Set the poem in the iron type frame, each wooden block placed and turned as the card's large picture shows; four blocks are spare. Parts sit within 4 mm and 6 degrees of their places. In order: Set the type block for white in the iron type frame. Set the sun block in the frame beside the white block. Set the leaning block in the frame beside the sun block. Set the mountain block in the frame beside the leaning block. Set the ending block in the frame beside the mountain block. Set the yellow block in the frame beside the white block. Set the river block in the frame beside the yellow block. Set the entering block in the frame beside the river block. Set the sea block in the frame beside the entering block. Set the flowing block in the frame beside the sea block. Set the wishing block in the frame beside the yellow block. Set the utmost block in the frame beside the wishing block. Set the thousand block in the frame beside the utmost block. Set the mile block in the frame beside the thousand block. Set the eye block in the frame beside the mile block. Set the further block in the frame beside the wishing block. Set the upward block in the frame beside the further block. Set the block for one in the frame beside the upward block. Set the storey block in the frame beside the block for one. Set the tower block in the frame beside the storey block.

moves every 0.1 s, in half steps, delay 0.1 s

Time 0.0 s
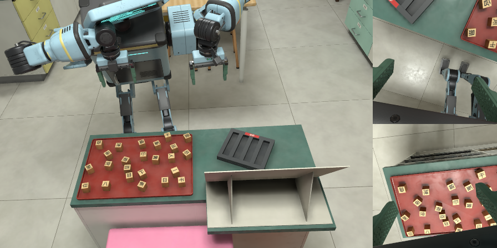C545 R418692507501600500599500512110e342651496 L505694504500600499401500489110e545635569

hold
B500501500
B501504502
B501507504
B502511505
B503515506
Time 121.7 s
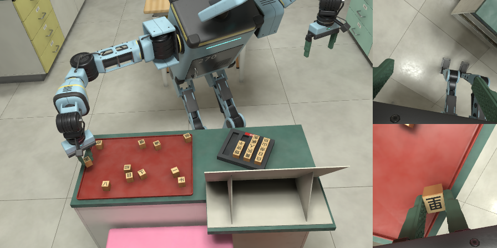C545 R383743452500600500418500442025e379687530 L619694541501600499408500461110e638635615

R588488514500466500500
R611494517503458499500
R626500522503452499500
R631502522501450498500
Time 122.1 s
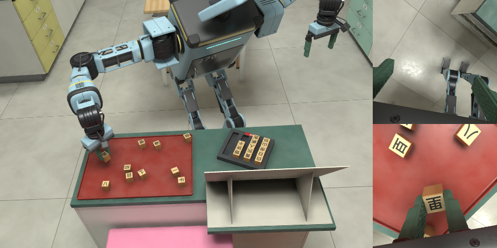C545 R404741455500600500436500423025e379686530 L619694541501600499408500461110e638635615

R632500523501448498500
R632500523501448498500
R633500521501450498500
R633500521501450498500e537496438 Le500500500
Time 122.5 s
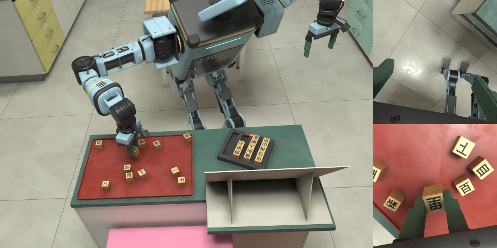C545 R432741461500600500470500404025e383686522 L619694541501600499408500461110e638635615

R631500522500450500500
R631498522500450500500
R632502523501450498500
R631500522501450498500
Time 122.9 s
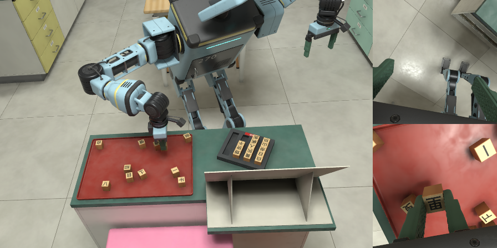C545 R461741465499600500508500400025e393686507 L619694541501600499408500461110e638635615

R633500521501448498500e587494425
R630500519500450500500e593490430
R629500521500452500500e601494436
R632500523501450498500e611500443
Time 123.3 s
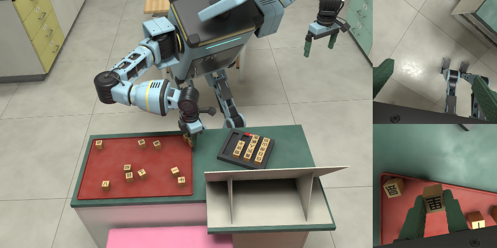C545 R489742470499600500545500411025e412685491 L619694541501600499408500461110e638635615

R633500521501450498500e618498452
R633502521500450500500e627498461
R631500522498450499500e624500473
R616504520499454497500e612502485
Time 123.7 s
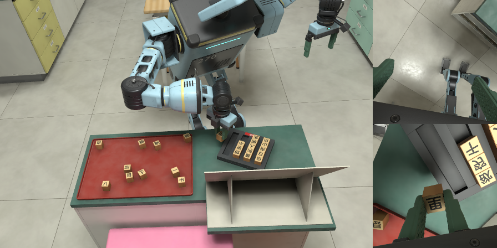C545 R518742475499600500575501434025e438684480 L619694541501600499408500461110e638635615

R600506517499460497500
R569514512500474500500
R543518506500484500500
R519532502
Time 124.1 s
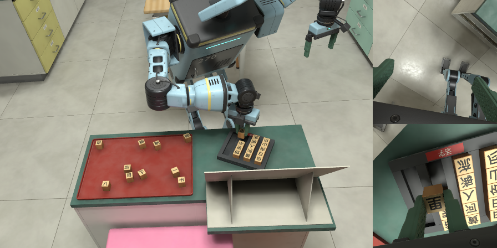C545 R538744479499600500589501455025e459685478 L619694541501600499408500461110e638635615

R504540500
R498530499
hold
hold
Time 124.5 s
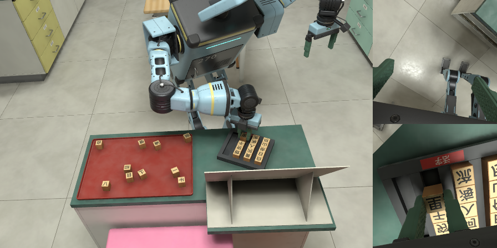C545 R539750479500600500590500456025e462689478 L619694540501600499408500461110e638635615

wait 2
R500500500
R499502497
R498506495
R498510495
R497512497
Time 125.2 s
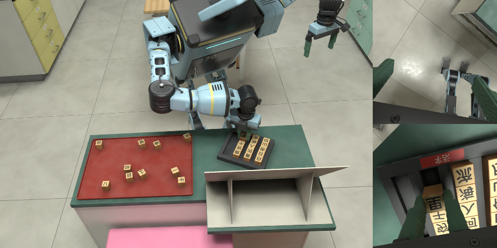C545 R539751478500600500590500456025e461689478 L619694541501600499408500461110e638635615

R498512499
R501512498
R501512498
hold
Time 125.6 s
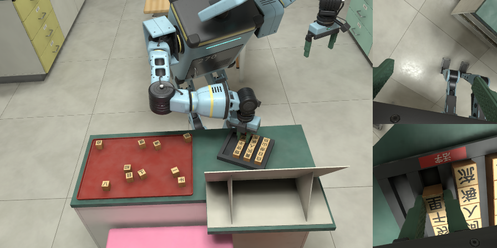C545 R538753478500600500590500456025e461690478 L619694541501600499408500461110e638635615

hold
R500500500
hold
R500500500500498500510
R500500500500498500509
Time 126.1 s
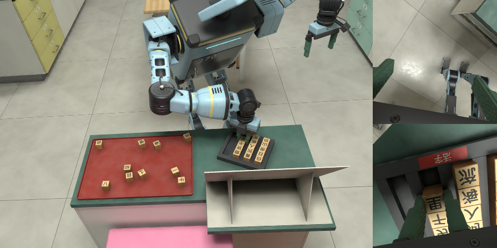C545 R538754478500600500590500456025e461691478 L619694541501600499408500461110e638635615

hold
R500480500
R498456499500502500500
R491452496500508500500
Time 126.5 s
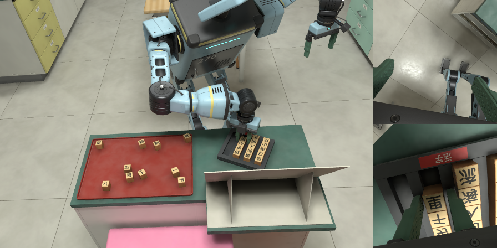C545 R538753478500600500590500457034e461690478 L619694541501600499408500461110e638635615

R477468492500514500500
R452484485500530500500
R427494476500546500500
R405498468500560500500e409494507
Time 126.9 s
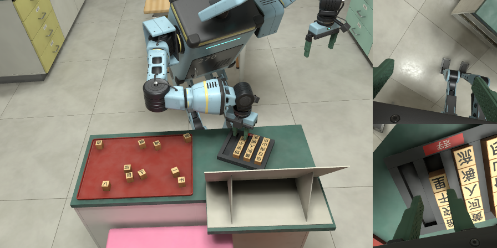C545 R533745476500600500584500446034e455687478 L619694541501600499408500461110e638635615

R390500466500568500500e397494515
R383500462500572500500e388496524
R383500462500574500500
R385500463500572500500
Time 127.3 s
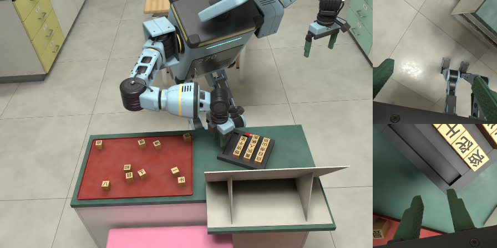C545 R510745468500600500548500412034e433686481 L619694541501600499408500461110e638635615

R383502462499574502500
R383500462499574502500
R383500462500572500500
R385500463500572500500e429496549
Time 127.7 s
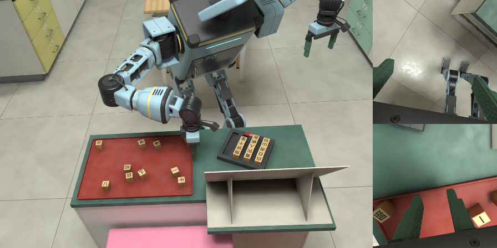C545 R485745460500600500494500400034e413687490 L619694541501600499408500461110e638635615

R385500463499572502500e439496547
R386500461499572502500e450496543
R383502462502574501500
R386502461500572500500
